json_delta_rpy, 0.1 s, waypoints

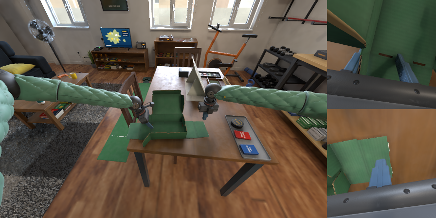R 711 -273 79, 0 1 -100, 8 -100 -1, 0. L 721 83 18, 5 -44 -90, -100 -7 -2, 62. Base. Head 0 40. Camera 147 -1 642, 76 0 -65, 0 -100 0

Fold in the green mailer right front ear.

{"right": {"position": {"x": 16.1, "y": -37.9, "z": -57.0}, "rotation": {"roll": -0.2, "pitch": -0.2, "yaw": 0.0}}, "left": {"position": {"x": -0.4, "y": -0.3, "z": -4.3}, "rotation": {"roll": 0.1, "pitch": -0.6, "yaw": 0.1}}, "base": {"forward": 0.0, "left": -0.1, "turn_left": 0.0}, "head": {"pan": -0.2, "tilt": 0.0}}
